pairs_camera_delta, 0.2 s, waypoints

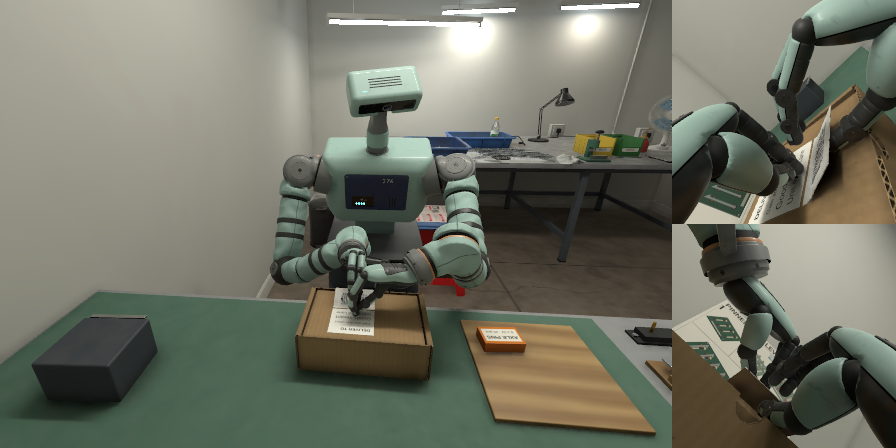R 38 125 634, -7 77 -63, -4 -64 -77, 15, tips 13 25 104, 18 52 106, 3 52 105. L 38 150 602, -48 85 23, 85 38 36, 0, tips 10 -40 102, 16 -39 104, 3 -42 105. Base. Camera 449, -1 -92 -38

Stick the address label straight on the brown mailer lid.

R: position x=+0 y=+0 z=+1 rotation rx=+0.0 ry=-0.1 rz=+0.0 grip=+3 thumb thumb_x=+0 thumb_y=-2 thumb_z=+0 index index_x=+0 index_y=+0 index_z=+0 middle middle_x=+0 middle_y=+0 middle_z=+0 | L: position x=+0 y=+5 z=+0 rotation rx=+0.3 ry=+0.1 rz=-0.4 thumb thumb_x=+5 thumb_y=-13 thumb_z=-7 index index_x=+0 index_y=+10 index_z=-5 middle middle_x=+1 middle_y=+7 middle_z=-3 | base forward=+0 left=+0 turn_left=+0.0
